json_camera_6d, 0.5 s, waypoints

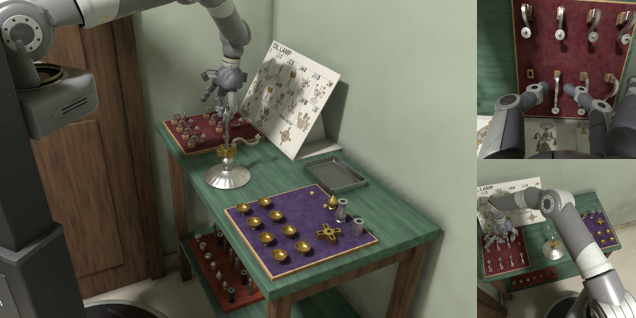R -52 -155 1505, -15 89 44, -42 -46 78, 26, tips 0 -26 176, 30 125 157, 0 23 178, -30 125 157. Base. Camera 712, -1 -86 -51
{"arm": {"position": [-0.052, -0.155, 1.505], "rotation": [-0.896, 0.067, -0.440, -0.419, -0.460, 0.783], "gripper": 0.026, "thumb": [0.000, -0.026, 0.176], "index": [0.030, 0.125, 0.157], "middle": [0.000, 0.023, 0.178], "ring": [-0.030, 0.125, 0.157]}, "base": [0.000, 0.000, 0.000]}

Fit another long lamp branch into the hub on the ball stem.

{"arm": {"position": [-0.051, -0.142, 1.517], "rotation": [-0.895, 0.069, -0.440, -0.420, -0.461, 0.782], "gripper": 0.026, "thumb": [0.000, -0.026, 0.176], "index": [0.030, 0.124, 0.157], "middle": [0.000, 0.023, 0.178], "ring": [-0.030, 0.125, 0.157]}, "base": [0.000, 0.000, 0.000]}
